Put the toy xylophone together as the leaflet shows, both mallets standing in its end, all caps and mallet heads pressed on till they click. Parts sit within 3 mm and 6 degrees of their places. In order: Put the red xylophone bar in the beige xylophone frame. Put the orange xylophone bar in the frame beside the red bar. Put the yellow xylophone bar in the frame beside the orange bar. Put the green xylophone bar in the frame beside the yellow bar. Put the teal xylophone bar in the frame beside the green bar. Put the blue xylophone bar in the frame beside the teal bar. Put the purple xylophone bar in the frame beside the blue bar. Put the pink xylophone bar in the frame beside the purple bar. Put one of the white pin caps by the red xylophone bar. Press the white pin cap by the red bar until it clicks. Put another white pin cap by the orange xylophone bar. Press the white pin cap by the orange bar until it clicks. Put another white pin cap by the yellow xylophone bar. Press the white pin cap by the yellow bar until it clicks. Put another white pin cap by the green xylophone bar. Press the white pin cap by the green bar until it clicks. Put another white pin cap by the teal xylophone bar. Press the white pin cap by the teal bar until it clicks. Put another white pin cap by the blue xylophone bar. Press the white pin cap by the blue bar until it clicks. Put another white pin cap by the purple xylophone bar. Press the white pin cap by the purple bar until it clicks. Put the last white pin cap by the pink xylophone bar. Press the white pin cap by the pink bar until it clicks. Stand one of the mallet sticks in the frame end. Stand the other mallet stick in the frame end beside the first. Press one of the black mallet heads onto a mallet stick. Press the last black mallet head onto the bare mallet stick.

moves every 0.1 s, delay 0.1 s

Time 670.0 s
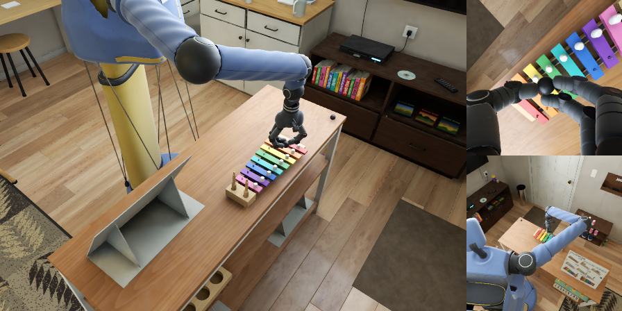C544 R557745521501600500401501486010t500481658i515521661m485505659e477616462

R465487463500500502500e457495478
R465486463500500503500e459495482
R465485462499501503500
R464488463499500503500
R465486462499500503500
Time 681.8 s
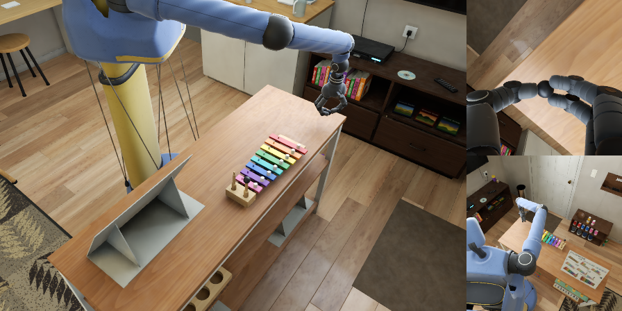C544 R619764600501600500401501486014t500480658i515516660m485517660e537634541

R462488464e481489452
R461488463
R460489462
R461487463
R462488463
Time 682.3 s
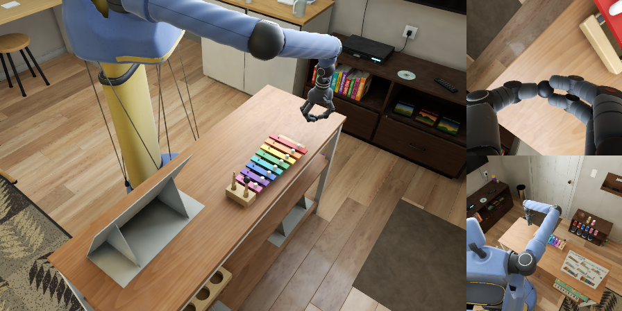C544 R599758579501600500401501487014t500480658i515516660m485517660e525627512

R462488463
R462489464
R462488465e469490463
R462488464
R462488464
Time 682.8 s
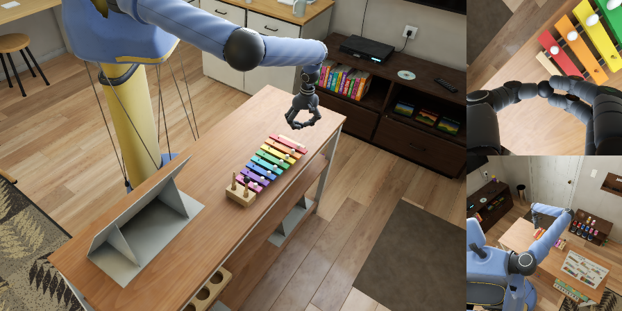C544 R578752558501600500401501487014t500480658i515516660m485517660e508622488

R462488464
R462487464
R461488464
R461488464e459491470
R462487464e457491471
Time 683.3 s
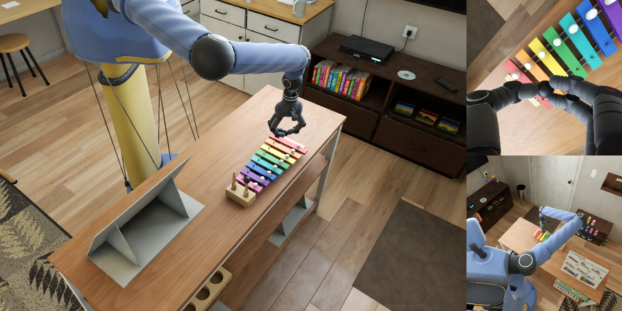C544 R558746538501600500401501487014t500480658i515516660m485517660e486618468

R462487464
R462488464t500507497
R463488464500500502500t500508497m500492496
R463487464
R462487465499500503500e456493484
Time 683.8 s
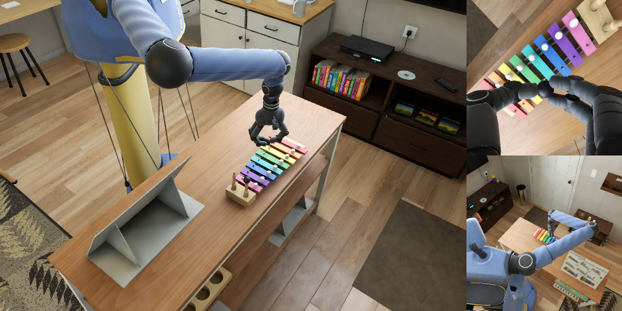C544 R537739517500600500401500486014t500480658i515516660m485517660e460614453

R462488465499500503500i500491495
R462488465499500504500
R462490464
R463498464500500503500
R466506468
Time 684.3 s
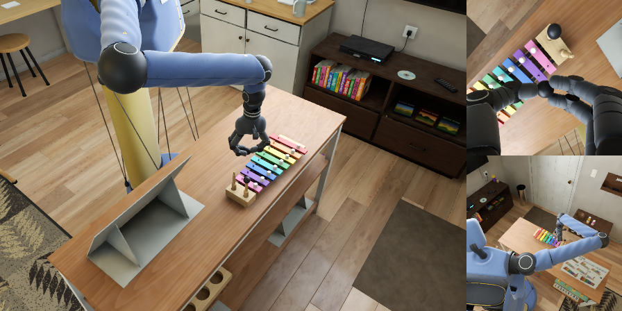C544 R517734496496600499401496486014t500480658i515516660m485517660e433612445

R476513478499500502500t500506498i500492496m500493496e476504496
R487516490t500505499i500493497m500494497e493503499
R496511498t500505498i500493496
hold
hold
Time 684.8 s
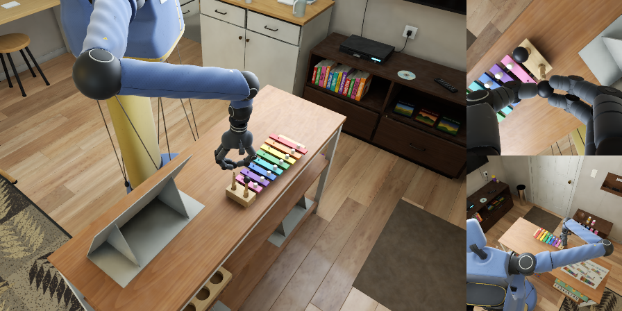C544 R506740486494600499401494486015t500479659i515516660m485517660e422615443

hold
hold
R499503500
R500507499
R500508499
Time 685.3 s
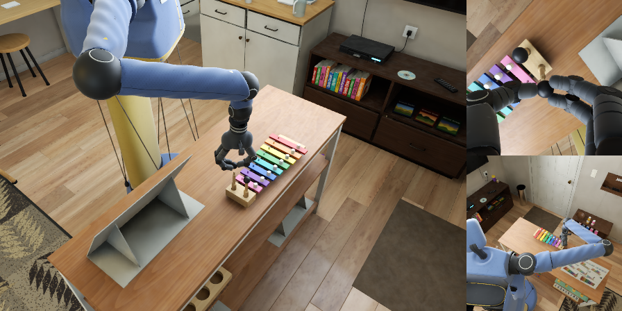C544 R506741485494600499401494486015t500479658i515516660m485516660e422615443

R500507501
R499506502
R499505502
R499503501
R499502501
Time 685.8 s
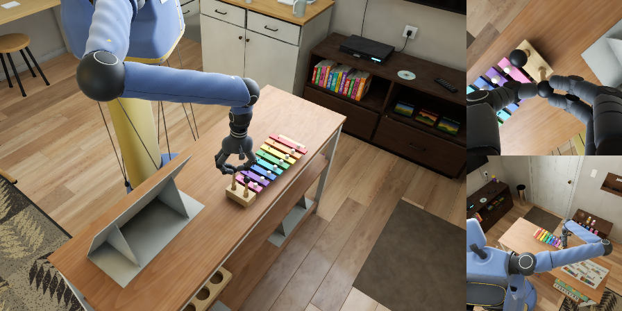C544 R506746485494600499401494486015t500479658i515516660m485516660e423616443

R499502501
R499502501
hold
Ri500493497
Rt500507497m500493496
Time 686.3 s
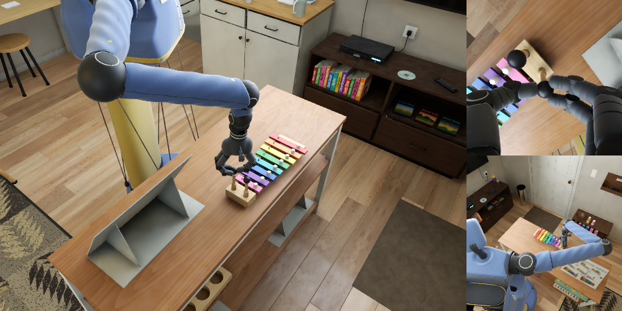C544 R506747485494600499401494486014t500479658i515516660m485516660e423617443

Rt500508497i500492496
R500500501t500510496i500490495m500491495
R500503502t500509497i500491496m500492496
R499506502t500510496i500490495m500490495
R499507501t500511495i500489494m500489494
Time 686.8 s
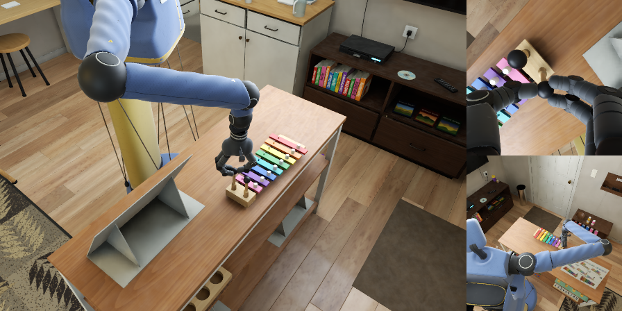C544 R506748485494600499401494486014t500480658i515516660m485516659e424617443

R499507501t500513494i500488494m500488494
R498508501
R498508501t500512495
R498505501
hold
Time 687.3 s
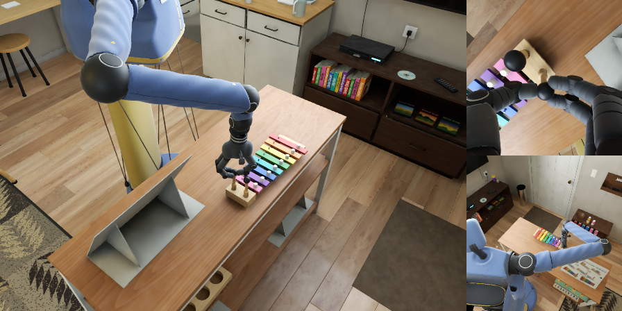C544 R506751485494600499401494486012t500481657i515515658m485515658e425618443

R499501501
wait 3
R499500501t500507497i500494498m500494497
R499499501t500501500i500499500m500499500
Rt500499500i500501500m500501500
Rt500498500i500502500m500502500
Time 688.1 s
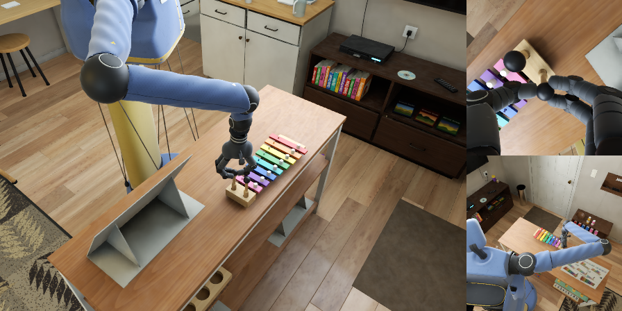C544 R506751485494600499401494486015t500479658i515516659m485516659e425618443

R499497502t500497500i500503500m500503500
R499494501t500495500i500507500m500506500
R499493501t500495500i500508500m500507501
R499493502t500498500i500506501
R499495502
hold
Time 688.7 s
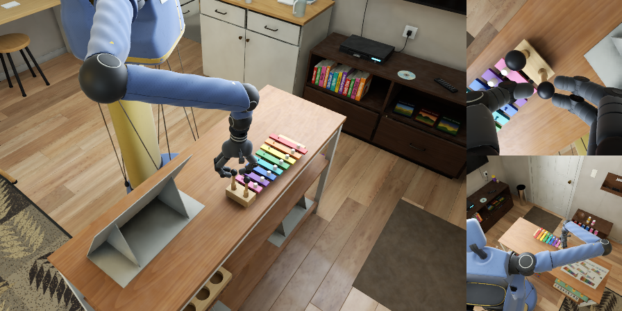C544 R506750485494600499401494486028t500473658i515524659m485524659e424618443

hold
hold
Rt500506500i500495500m500496500
R499498501
Ri500495500m500496500
Rt500503500i500495500m500496500
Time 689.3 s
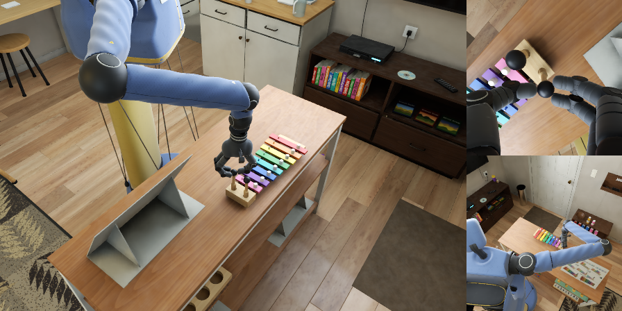C544 R506749485494600499401494486020t500478658i515521660m485521660e424618443

Ri500495500m500496500
Rt500498500i500495500m500499500
Rt500501499i500499499m500499499
Rt500507496i500495497m500495497
Rt500510495i500494496m500493497
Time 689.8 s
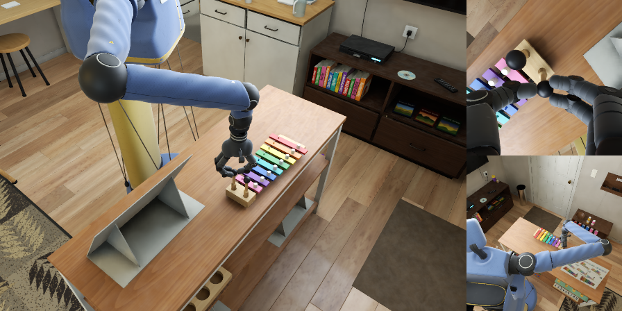C544 R506749485494600499401494486017t500479658i515517660m485519659e424618443

hold
Rt500510496i500492496m500491497
hold
Rt500510495i500491496
Rt500510495m500490496
R499500501i500490495
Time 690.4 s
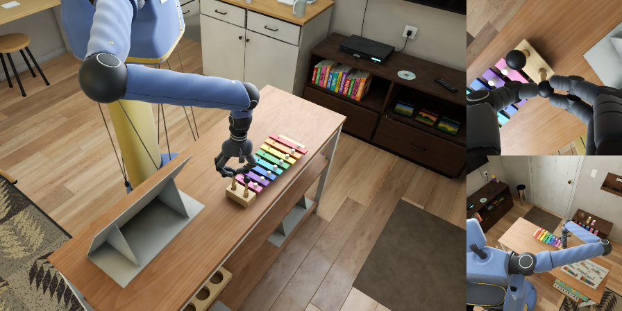C544 R506749485494600499401494486015t500481658i515517660m485519660e424618443

R499502501t500511495m500490495
R499504501t500512494i500489494m500489495
R499507501t500513493i500488494m500488494
R498508501e502500500
R498508501
Rm500488495
